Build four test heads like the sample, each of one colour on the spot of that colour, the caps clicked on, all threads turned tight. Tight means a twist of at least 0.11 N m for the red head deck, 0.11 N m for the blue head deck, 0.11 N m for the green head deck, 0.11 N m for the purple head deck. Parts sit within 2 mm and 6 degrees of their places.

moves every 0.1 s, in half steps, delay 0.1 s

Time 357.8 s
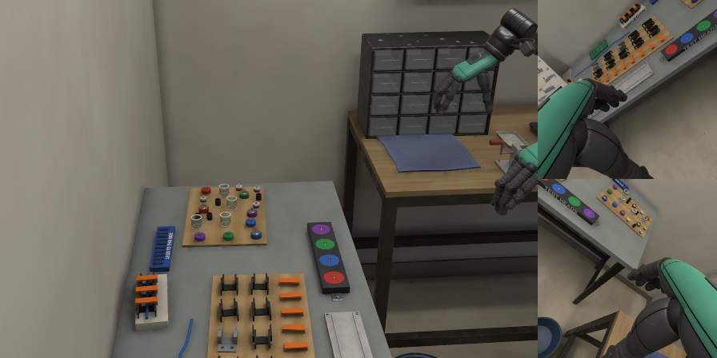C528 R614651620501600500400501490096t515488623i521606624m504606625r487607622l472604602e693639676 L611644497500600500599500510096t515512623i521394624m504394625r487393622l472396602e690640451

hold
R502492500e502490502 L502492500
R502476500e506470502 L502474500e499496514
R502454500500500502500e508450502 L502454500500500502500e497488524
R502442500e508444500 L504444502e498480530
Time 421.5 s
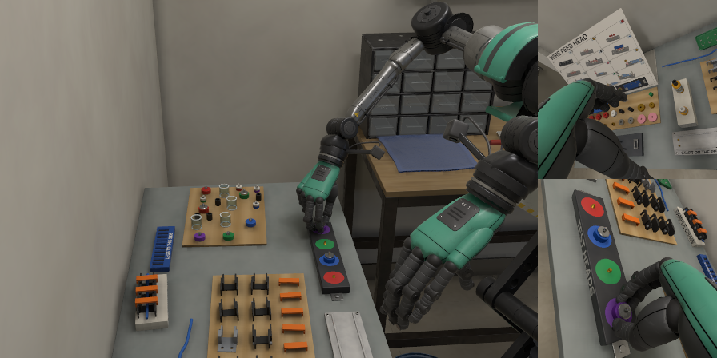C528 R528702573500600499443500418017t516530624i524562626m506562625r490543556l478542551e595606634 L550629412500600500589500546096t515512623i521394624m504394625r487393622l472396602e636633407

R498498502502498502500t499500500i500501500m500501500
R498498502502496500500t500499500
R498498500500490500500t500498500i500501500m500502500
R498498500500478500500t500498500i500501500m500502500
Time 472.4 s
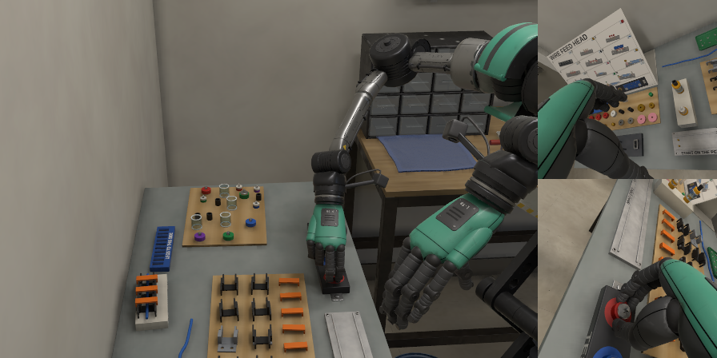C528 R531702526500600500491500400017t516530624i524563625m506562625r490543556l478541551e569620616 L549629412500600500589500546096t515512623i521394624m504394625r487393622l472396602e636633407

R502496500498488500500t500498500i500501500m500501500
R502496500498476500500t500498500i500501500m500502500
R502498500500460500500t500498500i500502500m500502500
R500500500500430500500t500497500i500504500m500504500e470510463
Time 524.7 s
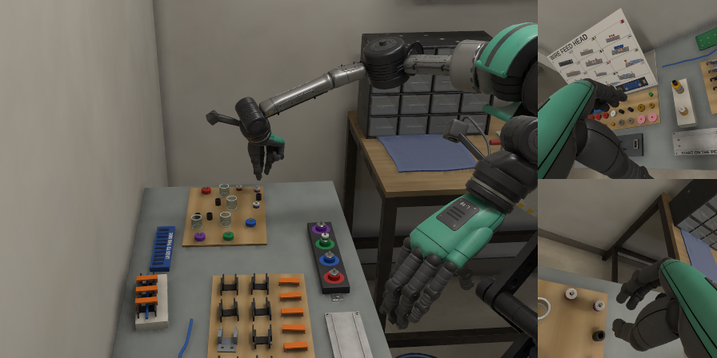C528 R492693619501600500529500596019t515530624i524564625m506563625r490540566l478539559e564620611 L549629413500600500589500546096t515512623i521394624m504394625r487393622l472396602e636633407

R494518508502486502500
hold
hold
hold
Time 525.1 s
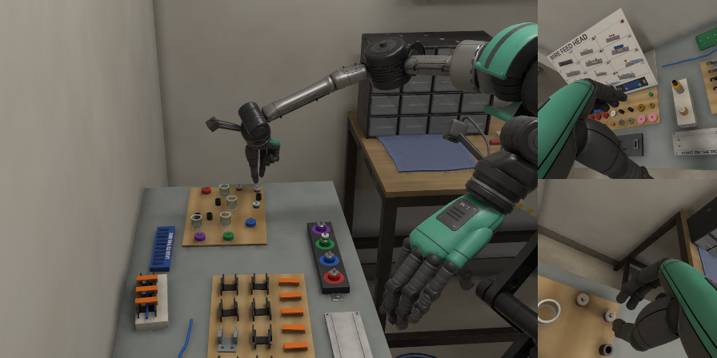C528 R490697622500600500517500599019t515530624i524564625m506563625r490540566l478539559e565620612 L549629412500600500589500546096t515512623i521394624m504394625r487393622l472396602e636633407

R502512500
R502526502
R502534502
R500532500
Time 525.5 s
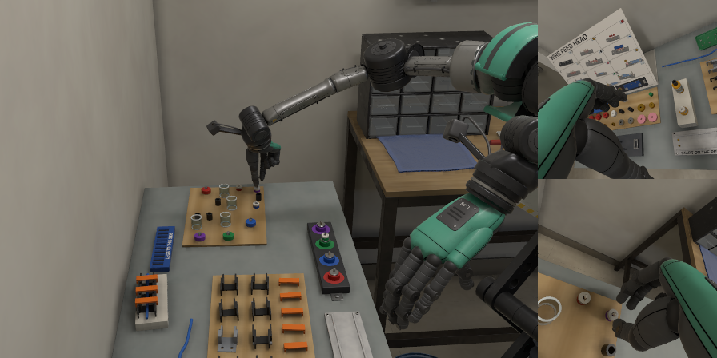C528 R491700623500600500517500599019t515530624i524564625m506563625r490540566l478539559e565621611 L549629412500600500589500546096t515512623i521394624m504394625r487393622l472396602e636633407

R500526498
R500518500
hold
R500502500
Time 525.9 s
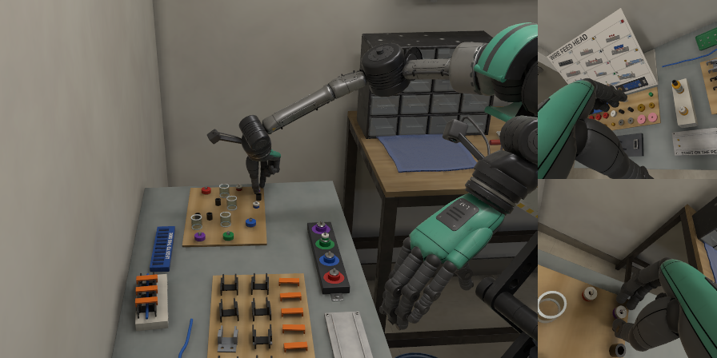C528 R491705623500600501517499599019t515530624i524564625m506563625r490540566l478539559e564623610 L549629412500600500589500546096t515512623i521394624m504394625r487393622l472396602e636633407

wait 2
Rt500504500i500495500m500495500
hold
Rt500504500i500494500m500495500
Rt500504500i500494500m500495500
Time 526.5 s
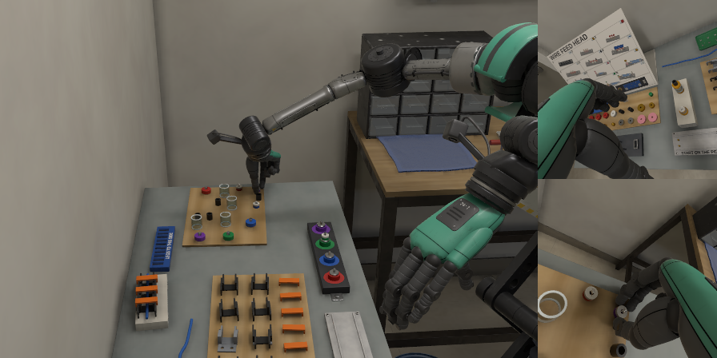C528 R491705623500600501517499599012t515533624i524560626m506560625r490540566l478539559e564623609 L549629412500600500589500546096t515512623i521394624m504394625r487393622l472396602e636633407

Rt500499500i499498500m500495500
Rt500501500i499498499m500499500
Rt501506499i499496499m500499499r500500499
Rt501509498r500500497l501501498
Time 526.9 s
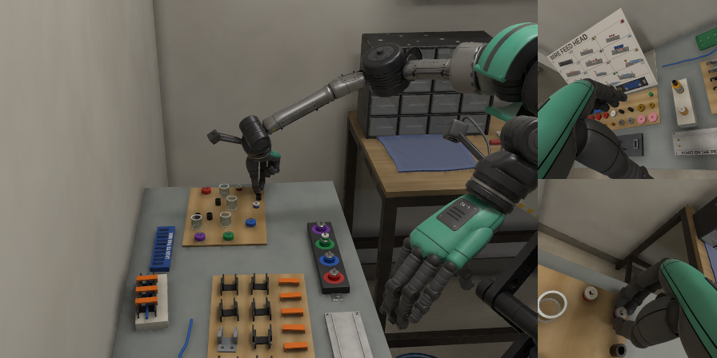C528 R491705623500600501517499599010t515532625i524557626m506556626r490540566l478539559e564623609 L549629412500600500589500546096t515512623i521394624m504394625r487393622l472396602e636633407

R500490500
R500474500i499495499m500497499r500500497l501500497
R504454496i499494498m500496498r500500497l500500498
R511436489l500500498
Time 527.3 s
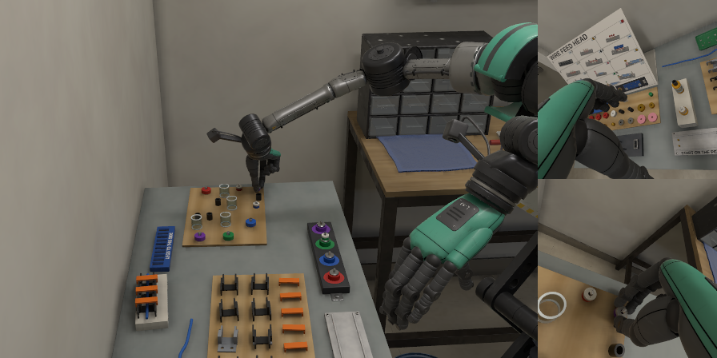C528 R490703623500600500517500599008t515534624i524557626m507557625r490540563l479540557e564622610 L549629412500600500589500546096t515512623i521394624m504394625r487393622l472396602e636633407

R524434469498500502500t501507498r500501497l500500498
R543448444t501508498l500501498
R558468423500500502500r500501498
R566482415r500501498l500501498
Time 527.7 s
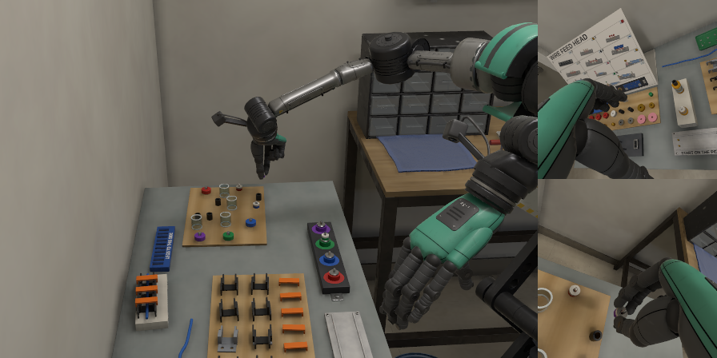C528 R495691617499600500517500599007t515534624i525556626m507556625r490541559l479540554e569617616 L549629412500600500589500546096t515512623i521394624m504394625r487393622l472396602e636633407

R568492410500502502500
R568496410500502502500
R566500413
R566502413500500500500
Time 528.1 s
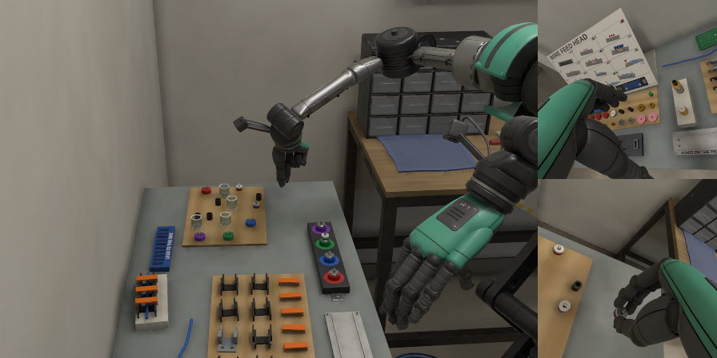C528 R508688599496600501518500598007t515534625i525556626m507556625r490542558l478541552e572616619 L549629412500600500589500546096t515512623i521394624m504394625r487393622l472396602e636633407

R568506410498500502500e490502491
R568508410e483504483
R562512419
R551518431500500500500
